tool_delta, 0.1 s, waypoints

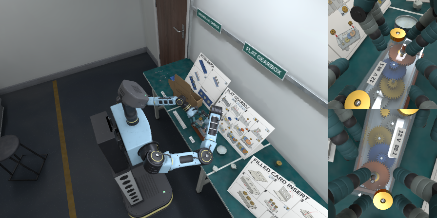R 260 1159 789, -8 99 11, 76 -1 64, 24, tips 19 -20 131, 19 20 131, -19 21 131, -19 -21 131. L 224 1171 848, 66 53 -53, -63 0 -78, 75, tips 19 45 131, 19 -46 131, -19 -40 132, -19 40 132. Base. Camera 1259, -3 76 64, 100 4 0

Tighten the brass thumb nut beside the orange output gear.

R492485499517500382501t500500500i500501500m500499500r500501500 L500501500500500500499t500500500i500500500m500514499r500485499 B500500500
